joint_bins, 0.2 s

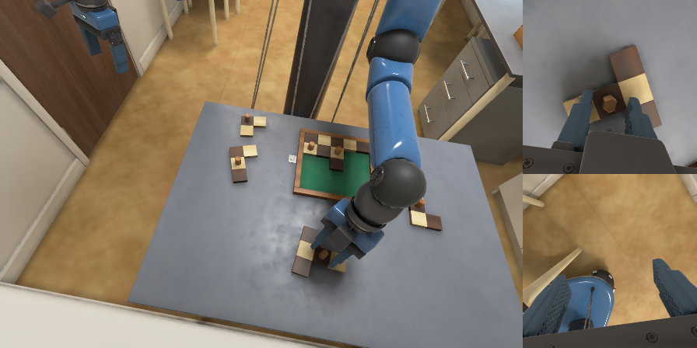R joints 19 7 109 0 -108 164, 471 -350 131, 14 -4 -99, -5 -100 4, 94. L joints 20 14 81 12 -78 -38, 566 348 34, 33 -10 -94, -28 -96 0, 40. Torso joints 787. Base. Camera 780 282 580, -46 -23 -86, -54 84 6

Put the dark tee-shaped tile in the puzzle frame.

128 128 128 128 128 128 255 127 128 124 128 131 128 107 128 128 128 128
